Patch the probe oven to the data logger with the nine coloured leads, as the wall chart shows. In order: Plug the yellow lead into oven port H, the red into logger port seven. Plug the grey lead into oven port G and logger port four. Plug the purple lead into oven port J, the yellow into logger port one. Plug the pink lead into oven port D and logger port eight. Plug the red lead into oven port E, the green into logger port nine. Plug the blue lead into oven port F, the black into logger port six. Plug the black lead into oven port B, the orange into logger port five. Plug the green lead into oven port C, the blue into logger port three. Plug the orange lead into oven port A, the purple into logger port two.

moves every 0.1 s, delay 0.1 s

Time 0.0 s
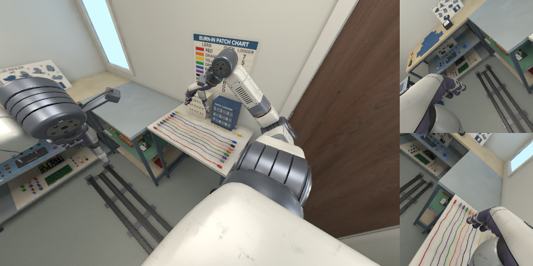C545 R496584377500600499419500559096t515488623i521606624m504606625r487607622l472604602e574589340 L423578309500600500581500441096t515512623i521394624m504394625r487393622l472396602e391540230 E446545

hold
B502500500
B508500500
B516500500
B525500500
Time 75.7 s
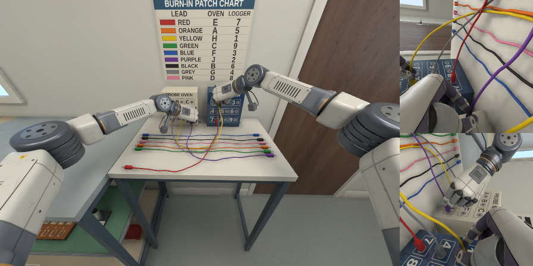C534 R523562403495571570400500493000t519538624i517554625m506544566r490541559l479541553e593540308 L490587403507571570401500511000t520461624i516444625m506456566r490458558l479460553e412553312 E500534

R504504516t497506498i501493497r500501498 L497504516t496492497m500499498r500499498l500499499
Rt497504499i501495498m500500501r500501500l501500500 Lt495493498i501508498m500499497
Rt496503499i500496499r500500502l501499502 Lt494495498i501506498m500500499
Rt496502499i500496499m500499503r500499503 L496504514501499499500i501507498
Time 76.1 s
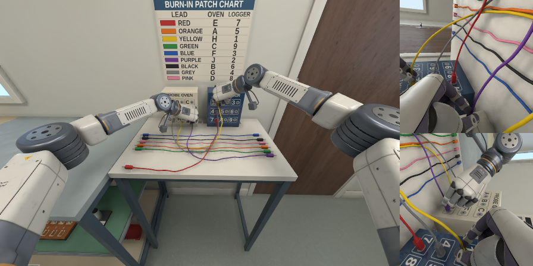C534 R523562405494571570400500491000t519538624i517554625m506545564r490543557l478542551e591541309 L490587404509571570401500513000t522461624i516444625m506455564r490457557l478459552e413554313 E500534

Ri500496499m500499503r500499503l500499503 Lt494496499i501506498
Rt496501500i500497499m500500504r500499503 Lt494495499r500501501
R503504510t496501500i500498499m500500503l500499502 L497503513m500500501
R502502505m500500503r500499502l501499502 L499502507
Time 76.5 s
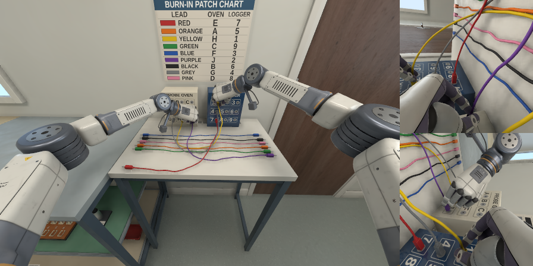C534 R523562405494571570400500491000t519537624i517554625m506544568r490541560l478540555e591541309 L490587404510571570401501513000t522461624i517444625m506455564r490457557l478459552e413554313 E500534

R501501500i500498500 L501501501e495491497
R500501500r500500502 L501501500i500506498e496493498
R500500500i500497499r500500501 Lt495496498i500505498l501500501
L501500501500500500500t495496499i500504499m500500501r500500501l501501501
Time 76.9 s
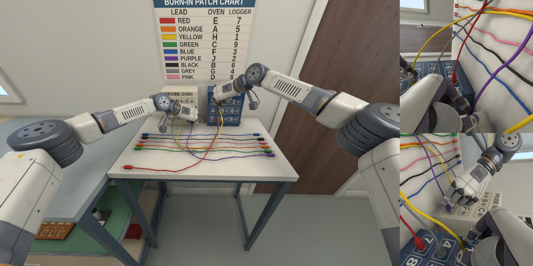C534 R523562402494571570400500492000t518537624i516555626m506544571r490541563l479539557e593540306 L490587402509570570401500512000t521461624i517444625m506455565r490458558l478459552e411551310 E500534

Lt495497499i500503499m500501502r500500502l501501502
Rm500500501l500500501 Lt496495499i501505499
L500501501t496494498m500500501
Rr500500501
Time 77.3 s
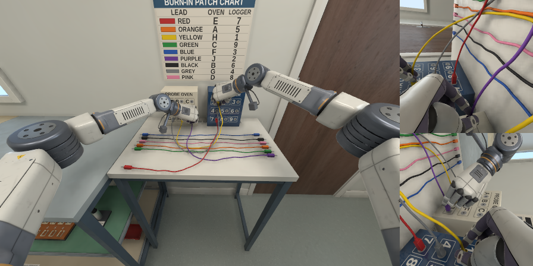C534 R523562402495571570400500492000t517536624i516555625m506544571r490541563l479539557e593540306 L490587402509571570401500512000t520462625i517445625m506456567r490458560l479460554e411552310 E500534

Lr500500499
hold
Lm500500499l500500499
Ri500498500m500500501 Lt496496499i500503499m500500501r500500501l501500500
Lt496501499i499498499m500500502r500500502l500500502
Lt496506500i499493500m500502505r500500504l500500503
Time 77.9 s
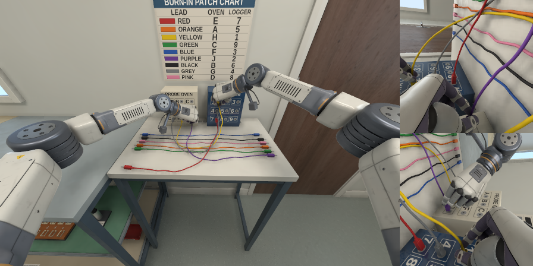C534 R523562402494571570400500492000t517537624i516555626m506544572r490541564l479539558e593540306 L490587402509571570401500512000t519462624i516445625m506456567r490458560l479460554e411552310 E500534

Rt498501500l500500501 Lt496507500i499492500m500502505r500499504l500501503
Lt496507501m500501504r500500502l500500502
Rr500500501 Lt496505500r500500502l500500502
L500500500t499502500m500499501l500500502
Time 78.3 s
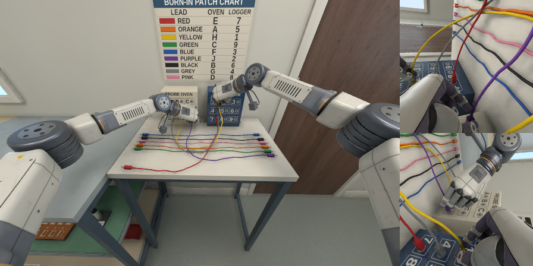C534 R523562402494571570400500492000t517536625i516555626m506544572r490541564l478539558e593540306 L490587402509570570401500512008t515470625i515437625m506458573r490458564l479460557e411552310 E500534

Lt500499499m500499501r500501501
L500500500500499500500t501498500r500501501
Rm500500501 L500500499l501501501
L500501498500498500500r500501501
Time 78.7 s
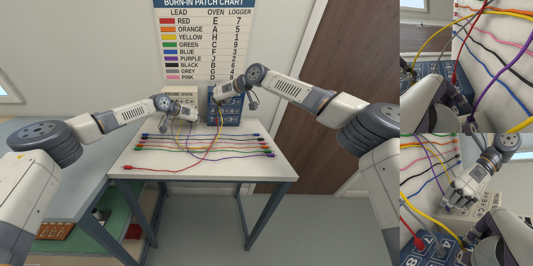C534 R523562402494571570400500492000t517536625i516555626m506544572r490541565l478539559e593540306 L490587402508570571401500511009t515470624i515437625m506457574r490459565l478460559e411552310 E500534

L499502497500498500500
L499502497500497500500
L499502496
L500501497500498500500
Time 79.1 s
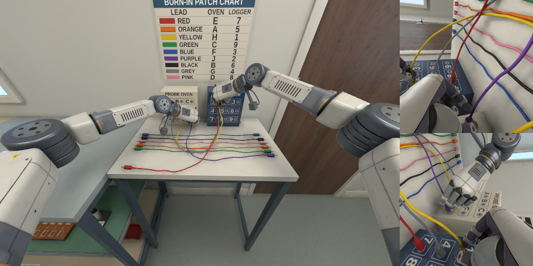C534 R523562402494571570400500492000t517536625i516555626m506544573r490541565l478539559e593540306 L490587401506570571400500508008t515470625i515437625m506457574r490460566l479461560e410550309 E500534

hold
hold
hold
Lt500495500i500504500
hold
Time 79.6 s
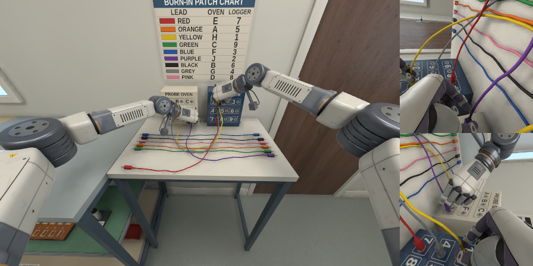C534 R523562402494571570400500492000t517536625i516555626m506544573r490541565l478539559e593540306 L490588400505570571400500507008t515469625i515437625m506457574r490460566l479461560e409549309 E500534

Lt500495500i500504500
Lt500498500i500503500
Lt501491497i502509497m500500499r500500499l500500499
Lt502481493i503518493m500500497r500500497l500500497
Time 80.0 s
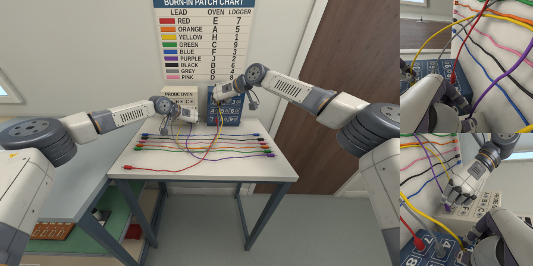C534 R523562402494571570400500492000t517536625i516555626m506544573r490541565l478539559e593540306 L490588400505570571400500507000t515464625i516442625m506457574r490460566l479461560e409549309 E500534

Lt502478491i503519492
Lm500500497r500500497l501500497
Lt502482493i503515494m500500497r500500497l501499497
Lt502483493i503513494m500500497r500500497
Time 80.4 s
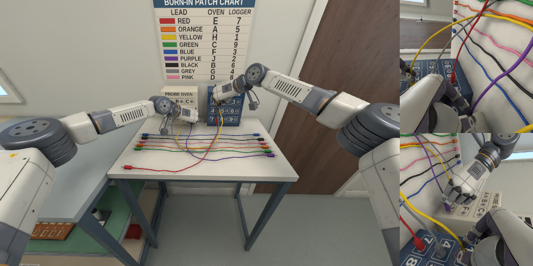C534 R523562402494571570400500492000t517536625i516555626m506544573r490541565l478539559e593540306 L490588400505570571400500507000t515461623i517447624m507456570r490460562l479461556e409549309 E500534

L500500501t501490497i501507498m500500497r500500497l500500498
L500500502t499495499i499502500m500500497r500500497l500500498
L500500504500501500500t499496499i498501500m500500497r500499498
L499500506t500494498i500502499m500499498l500499499
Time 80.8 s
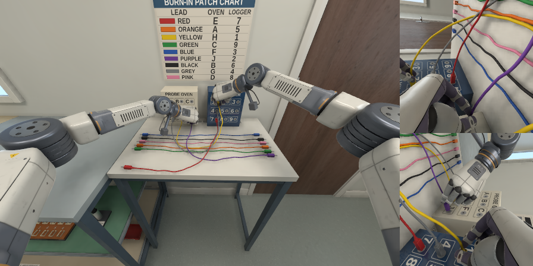C534 R523562402494571570400500492000t517536625i516555626m506544573r490541565l478539559e593540306 L490588400505570571400500507000t516462624i517446625m507456566r491460559l479460553e409550309 E500534

L499500508500502500500t500494498r499498500
L499500510t499495499m500500501
L498501511500501500500r500500501l500500501
L498501510500501500500t498493498i501506498
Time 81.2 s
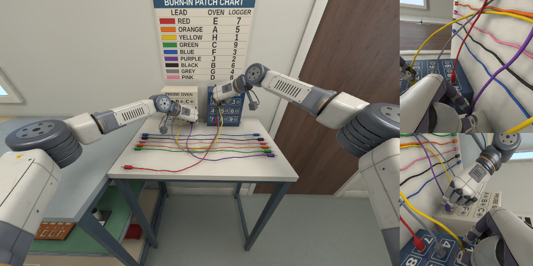C534 R523562402494571570400500492000t517536625i516555626m506544573r490541565l478539559e593540307 L490588402507571570400500510000t519461624i517444625m507456566r490458558l479460553e411551310 E500534

L498501512501502500500m500500499r500500499l500499499
L498502513
L497502514
Rt499502499 L496502515501500500500
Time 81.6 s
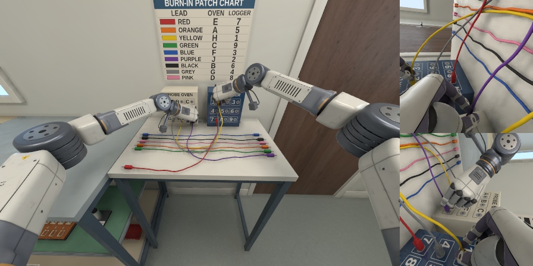C534 R523561403495571570400500492000t516536625i516555626m506544573r490541565l478539559e593540307 L490587404509571570401500513000t522460624i517444625m507456565r490458558l478459552e413553312 E500534

L495502515i500507498
hold
L496503514t493494498
Lt490494498i501511496m500500499
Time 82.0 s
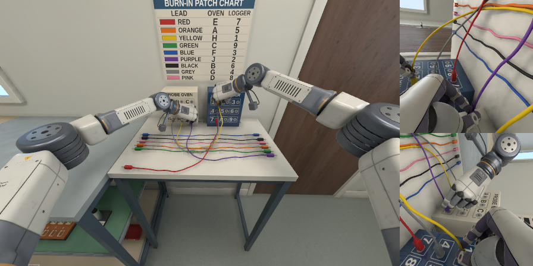C534 R523561403494571570400500492000t516537624i516555626m506544573r490541565l478539559e593540307 L489587405509571570401500513000t526459623i516441626m507456565r490458558l478459552e413554312 E500534

Li501511497r500499499
Lm500499498l500500499
Lt490493498i502512496r500499499
Lt490495499i502511497
L500502506i502510497
L500501501t489496499i501509497
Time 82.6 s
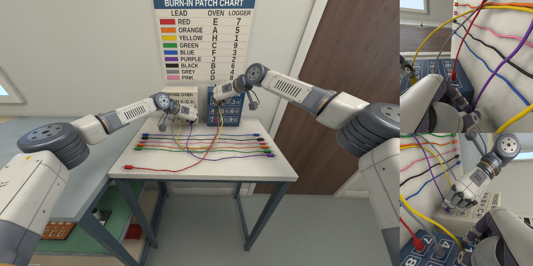C534 R523561403494571570400500492000t516537624i516555626m506544573r490541565l478539559e593540307 L489587405509571570401500513000t527459623i516441626m507455563r490457557l478459551e414554312 E500534

L500501500t489497499i501508497m500500501l501500501
Lt490497499i501506498m500501502r500501501
Lt491497499m500501503r500501502l501501502
Lt492495499i501507498
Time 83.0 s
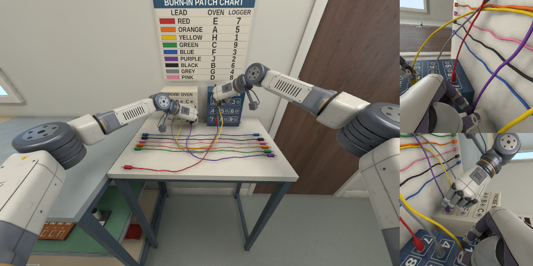C534 R523561402494571570400500492000t516537624i516555626m506544573r490541565l478539559e593540307 L489587403509571570401500512000t524461624i516442626m507455564r490457557l479459552e412553311 E500534

Lt492494498i501509497l500500501
Lt493495499i501508498
L500501502t492499499i501504498m500500502r500500502l500500502
L500501501t492506500i500499499m500501505
L501501499500499500500t492509500i500495499m500500504r500503504l500502505
L501501498500498500500t492509500i499495500r500502504
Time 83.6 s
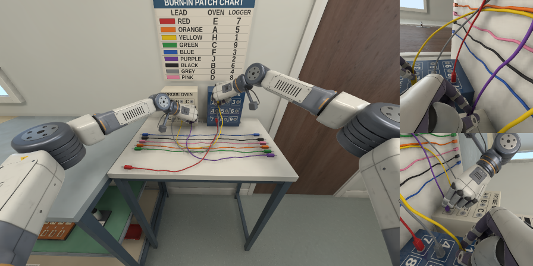C534 R523561402494571570400500492000t516537624i516555626m506544573r490541565l478539559e593540307 L489587403509571570401500512000t522462624i516441625m507456568r490458560l479460555e412553311 E500534

L501502496500497500500t495506500m499500502l500501504e496492498
L500502496500497500500t499502500m499500502r500500502e496492498
L501501495500498500500t501500500m500500502r500500502e496491497
L501501496500498500500m500500502e497494498
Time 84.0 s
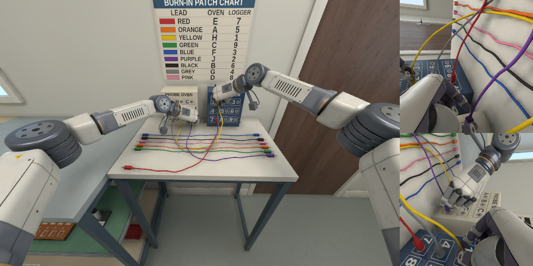C534 R523562402494571570400500492000t516537624i516555626m506544573r490541565l478539559e593540306 L489588402506571571400500509010t514471624i515437625m506456572r490460564l478461559e410551310 E500534

hold
L500500500
Lm500500501
hold
hold
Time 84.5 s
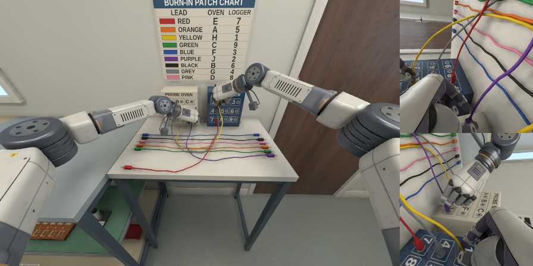C534 R523562402494571570400500492000t516537624i516555626m506544573r490541565l478539559e593540306 L490588400505570571400500507009t515470624i515436625m506457574r490460566l478461560e410549309 E500534

hold
L500501501
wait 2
L500501501t500499500i500501500
Lt500496500i501504500
hold
Lt500497500i500504500
Lt500497500i500504500
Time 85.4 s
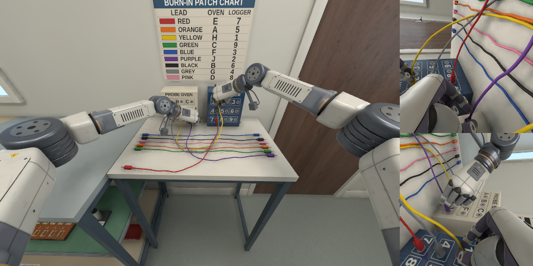C534 R523562402494571570400500492000t516537624i516555626m506544573r490541565l478539559e593540306 L490588400505570571400500507004t515467624i516440625m506456574r490460566l478461560e410549309 E500534

Lt500497500i500504500
Lt500497500i501504500
Lt500497500i501504500
Lt499496500i500504500
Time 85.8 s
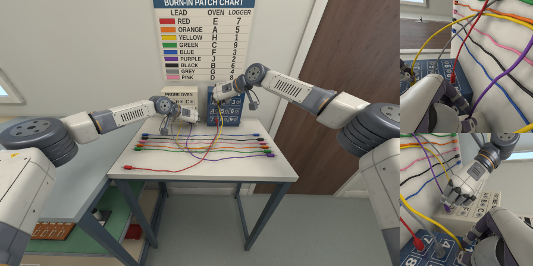C534 R523561402494571570400500492000t516537624i516555626m506544573r490541565l478539559e593540306 L490588400505570571400500507000t515464624i516444625m506456574r490460566l478461560e410549309 E500534

Li500504500
Lt499499500
Lt501487496i502514495m500500498r500499499l501499498
Lt502480492i504520491m500500497r500500497
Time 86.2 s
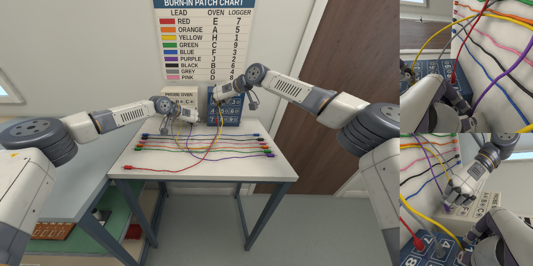C534 R523561402494571570400500492000t516537624i516555626m506544573r490541565l478539559e593540306 L490588400505570571400500507000t515463625i516447626m506456574r490460566l478461560e410549309 E500534

Lt502479492i504520491m500500497l501499497
Lt502477491i504522490m500500497r500500497
L500501503t502474489i505525487m500500497r500500497l500500498
L500501505t503471486i506529484m500500497r500500497l500500498
L500500507500501500500t502475489i505525487m500500497r500500497l500500498
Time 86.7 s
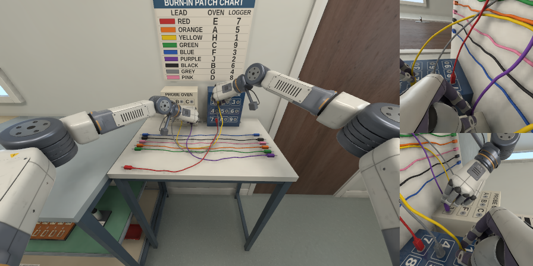C534 R523561402494571570400500492000t516537624i516555626m506544573r490541565l478539559e593540307 L490588400505571571400500507000t516461624i517448626m506456570r490460562l479460556e410549309 E500534

L499500510t501480492i503520491m500500497l500499498
L498500512501502500500t500486495i502514494r499499499
L497501514t500485494i502516493r499498500
L497502516501501500500t501483494i503518493m500500501
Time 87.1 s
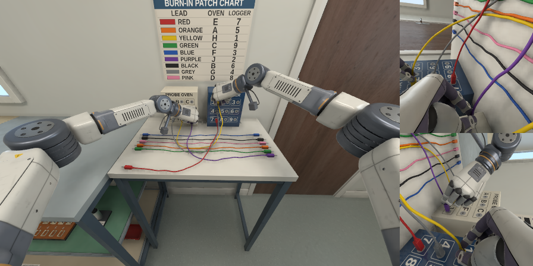C534 R523561403495571570400500492000t516537624i516555626m506544573r490541565l478539559e593540307 L490587402507571570400500509000t516461624i517448626m506456566r490460559l479459554e411551311 E500534

L498502516500501500500t500482493i502519492l500501501
L499501514
L498499514501501500500t498482492i504519491
L496498515
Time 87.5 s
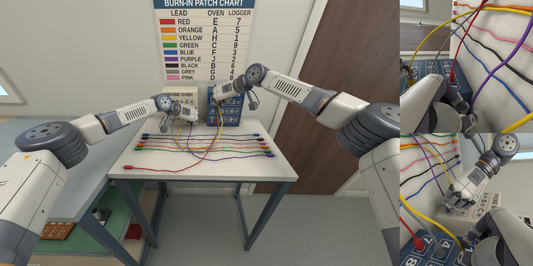C534 R523561403494571570400500492000t516537624i516555626m506544573r490541565l478539559e593540307 L490589404508572569401500512000t520459624i517451625m506456567r490458559l478460554e413553312 E500534

Lt497480491i504519490l501500499
Lt497480491i504521489
Lt497480491i505523489m500500499l501499499
L497496510502499499500t495481491i505524488r500500499
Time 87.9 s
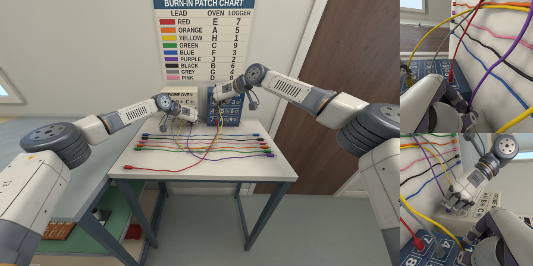C534 R523561403494571570400500492000t516537624i516555626m506544573r490541565l478539559e593540307 L489589405509572569401499513000t524456622i517450625m506456567r490458559l478460554e414554312 E500534

L497496507t494480491i505525487
L499498503i505526486
L500500500t495479489i506527485m500499499
L500500500t495478489i506527485l500500499
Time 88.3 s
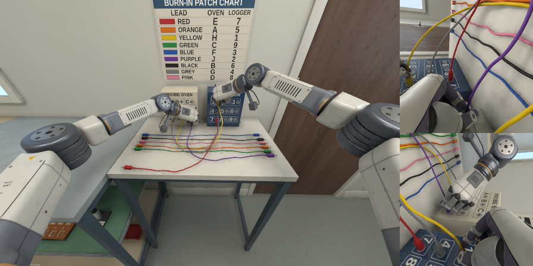C534 R523562402494571570400500492000t516537624i516555626m506544573r490541565l478539559e593540307 L490589405509571570401500513000t524455622i517450625m506456566r490458559l479459553e414554312 E500534

Lt495476488i506528484r500500499
Lm500500499r500499498
Lt494484493i504521490m500500498l500499499
R500500501 Lt493489495i503516493m500500498r500499498l500499498
hold
R500501501 Lt493488495
hold
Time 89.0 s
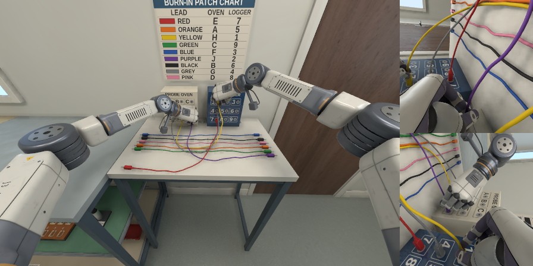C534 R523561402494571570400500492000t516537624i516555626m506544573r490541565l478539559e593540306 L490590405509571570401500512000t524455623i517450625m506455563r490457556l478458551e413554311 E500534

hold
R500500500
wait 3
Rt499501500 Lt495489496i503516493l500500501
Rt499499500i500501499 Lt493497498i501507496m500501503r500502502l500500502
Rt499496500i499505499m500500501r500500501l500500501 Lt491508501i499494500m500500506r500502507l501503504
Rt499495500i499507499 Lt491513501i499488500m500502508l501502507
Rt499495500i499506500 Lt491513502m500500503r500501504l501501504
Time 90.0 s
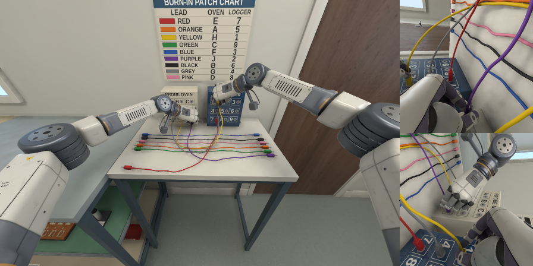C534 R523561402494571570400500492001t516535624i516557625m506544574r490541565l478539559e593539306 L490590405509571570401500512000t523457622i516446625m506456568r490459560l478460554e413554311 E500534

Lt491512502m500500502r500500502l500500502
Rt500499500 Lt497504501m500500502r500500502l500500502
Lt500501500m500500502r500500502
Lt501498500m500500502r500500502
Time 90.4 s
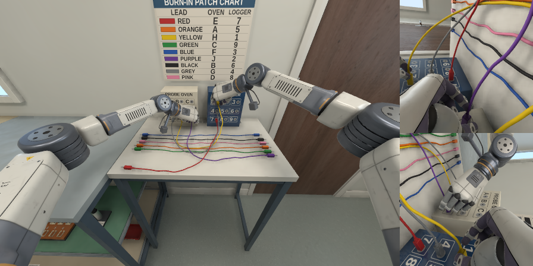C534 R523561402494571570400500492007t515531624i515562625m506544574r490541566l478539560e593540306 L490589405509571570401500512009t514471625i516438625m506457572r490459564l478461558e414554311 E500534

Lm500500502r500500502l501500501
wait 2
R500498499 L500498498
R501495495 L499493493
R503489490500503500500 L498487488500497500500
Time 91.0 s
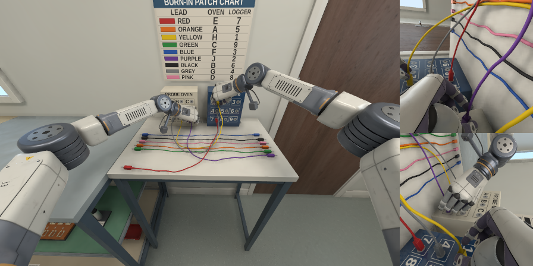C534 R523561402494571570400500492007t515531624i515562625m506544574r490541566l478539560e593539306 L490589404509571570401500512007t515469625i516438625m507457574r490459566l479461560e413554311 E500534

R504485484500510500500 L497482484500490500500
R507483480501516500500 L495480481500484500500
R512488477501519500500 L490479480500481500500
R518494478500520500500e517470476 L485481481500480500500e489454483
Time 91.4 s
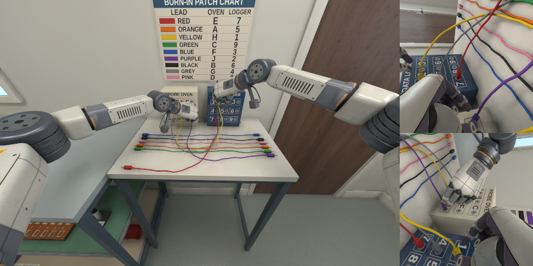C534 R525556395505570571400500507007t515531624i515562625m506544574r490541566l478539560e598533302 L488582398498570571400500497007t515469625i516438625m507457574r490459566l479461560e408545308 E500534

R522504482499520500500e514475478 L479486483500479500500
R524511485499520500500e512481481 L474492485500479499500
R524516487500520500500e510488485 L471497487499479499500
R524516489500520500500e508491488 L471499489499480500500
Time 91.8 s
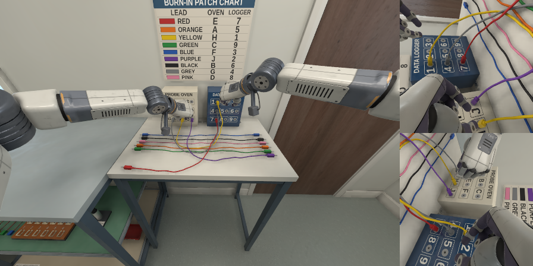C534 R535557388524571567406500534007t515531624i515562625m506544574r490541566l478539560e604523293 L478577391478570568405500469007t515469625i516438625m507457574r490459566l479461560e403530301 E500534

R524516489500520500500e506494491 L471500489500480500500
R525516489499520500500e506497493 L471501489500480500500
R525516489500520500500e505499495 L471501489500479500500
R525516490500520500500e503500497 L471500489499479500500
